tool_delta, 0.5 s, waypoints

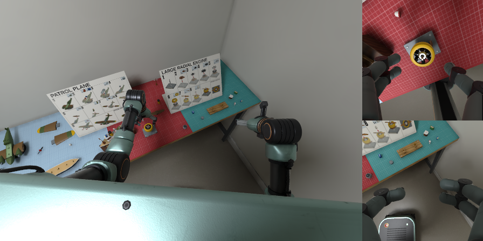R 296 545 317, 10 80 60, 99 -8 -6, 48, tips 0 -34 129, 12 32 130, -12 31 131. L -204 749 423, 0 100 0, 100 0 -7, 69, tips 0 44 145, 12 -43 147, -12 -43 147. Base. Camera 863, 0 86 51, 100 0 0

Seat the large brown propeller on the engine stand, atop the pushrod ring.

R500500500500500500499t500500500i500500500m500500500 L500500500500500500557t500530501i500469500m500470500 B500500500
